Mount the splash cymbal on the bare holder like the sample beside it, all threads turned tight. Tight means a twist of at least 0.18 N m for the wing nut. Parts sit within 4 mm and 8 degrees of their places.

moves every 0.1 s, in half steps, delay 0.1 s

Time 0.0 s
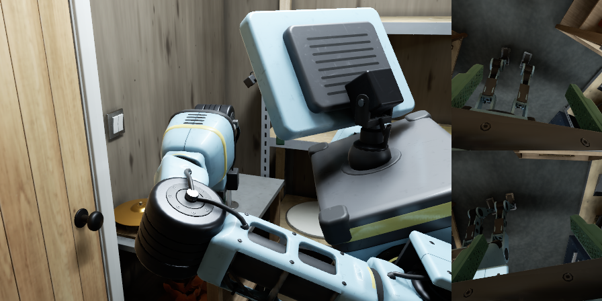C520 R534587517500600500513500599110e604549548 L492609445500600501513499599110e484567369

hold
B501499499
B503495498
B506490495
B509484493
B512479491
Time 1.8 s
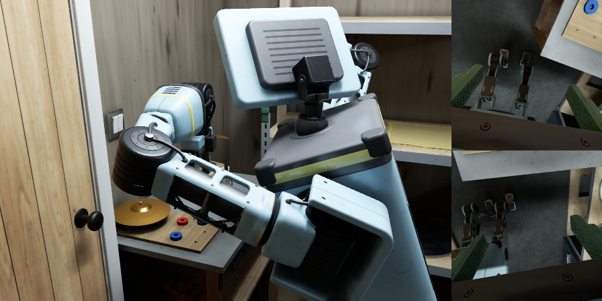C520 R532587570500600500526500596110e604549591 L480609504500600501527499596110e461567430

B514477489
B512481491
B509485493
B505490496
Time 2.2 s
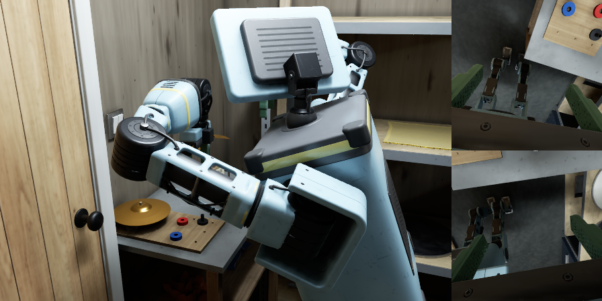C520 R532587583500600500530500596110e605549602 L478609519500600501530499595110e457567446

B502496498
hold
hold
hold
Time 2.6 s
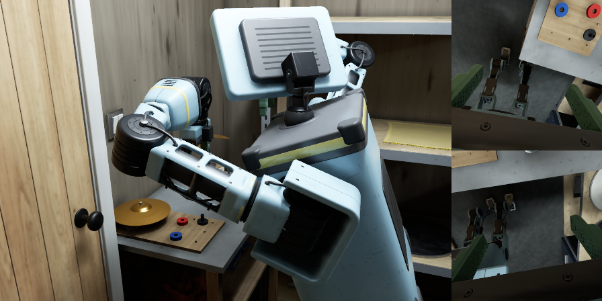C520 R532587586500600500530500595110e606549604 L478609522500600501531499595110e456567449

hold
hold
hold
hold
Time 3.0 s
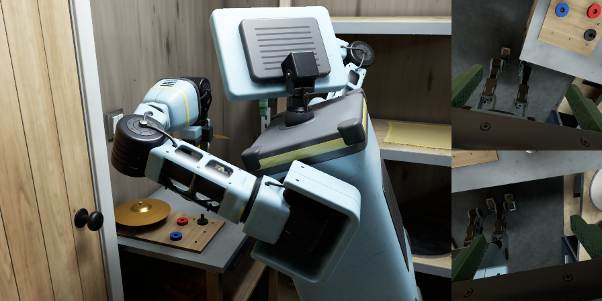C520 R532587586500600500530500595110e606549604 L478609522500600501531499595110e456567449

R498504499e493512510 L500504500e497510503
R497518501499500497500e474548538 L499518502e487542509
R495536502e458586558 L497538501499500497500e477576516
R495548502e456604557 L497550503e475592517
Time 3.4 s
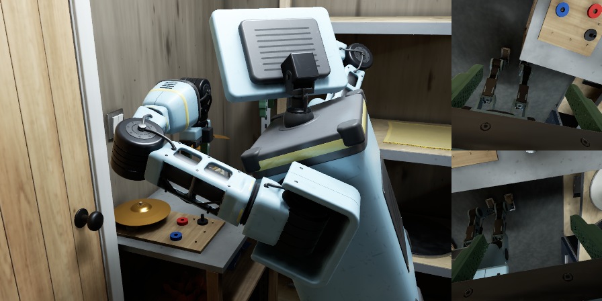C520 R532589586501600500530500595110e604553608 L478611522500600501531499595110e455571450

R499552502e461602546 L499552502e478590519
R503548499e469588534 L503546499e484578517
R503542499e477570522 L503540499e488564512
R503536499e483558514 L500534500e491556511
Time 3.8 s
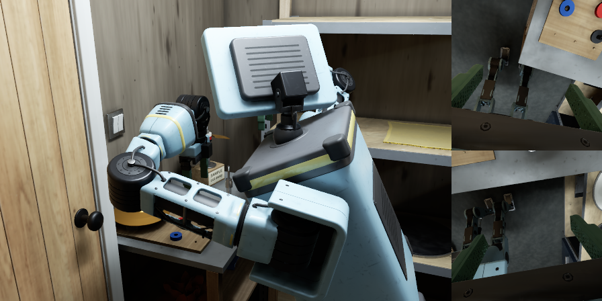C520 R531600586501600499530500595110e595575618 L478622522501600500531499595110e450590454

R503532499e483556512 L500532500e492554512
R503526499500500500500e485550509 L503524499501500503500e494552513
R503514499501500503500e487534505 Le497536512
hold
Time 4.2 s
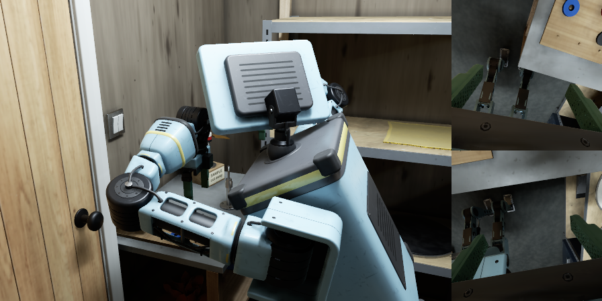C520 R532607586501600499530500595110e592587621 L478629522501600501531499595110e448602456

hold
hold
hold
hold
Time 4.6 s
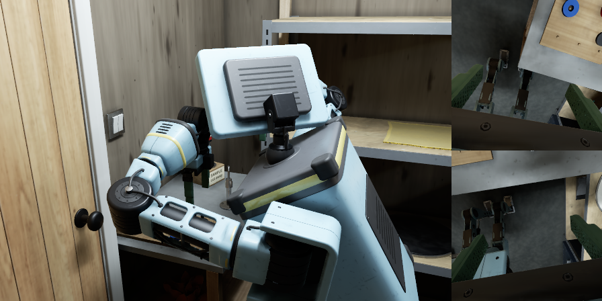C520 R532607586500600500531500595110e591589621 L478629522500600501531499595110e448603457

hold
R499500502
R497500505499502502500
R496502509497504505500e505512503
R494502513497504507500e505514503
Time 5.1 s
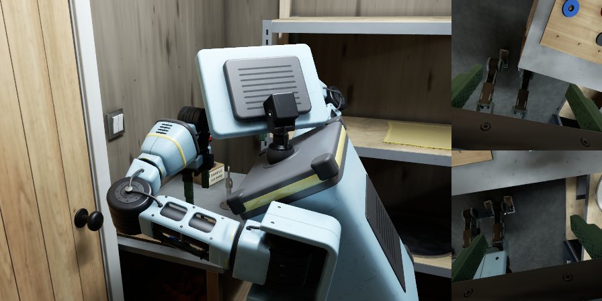C520 R532607587500600500531500595110e591589621 L478629522500600501531499595110e448604457

R492502516497504507500e507516503
R490502517496506509500e506520505
R488504521495508511500e506524505
R487504523495508511500e506528507
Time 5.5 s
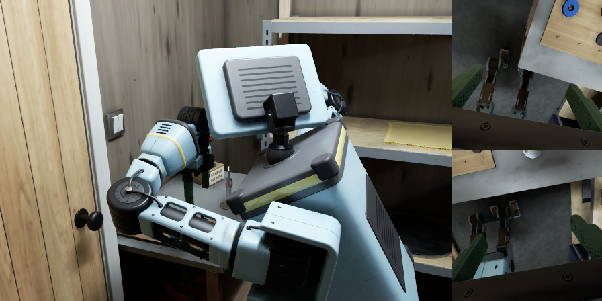C520 R530607590494600497534505594110e593593622 L478629522500600501531499595110e448604457

R484506526494506513500e506530507
R481506527492506512500e502534510
R480506528494508513500e498534510
R476508529494508513500e498536510
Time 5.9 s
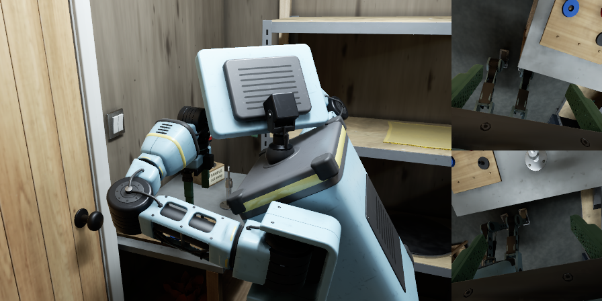C520 R527608595485599492538513591110e593599624 L478629522500600501531499595110e448603457

R471508529493506515500e491534509
R470508528493504515500e484534510
R466506526496504514500e481536513
R460508525496504514500
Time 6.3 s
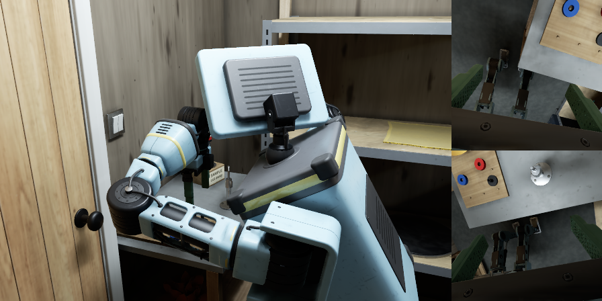C520 R521610601474596489541522589110e592607626 L478629522500600501531499595110e448604457

R457508522496502514500e472528513
R453504520499502513500e466528511
R452502518501500512500e463524509
R449502516502500510500
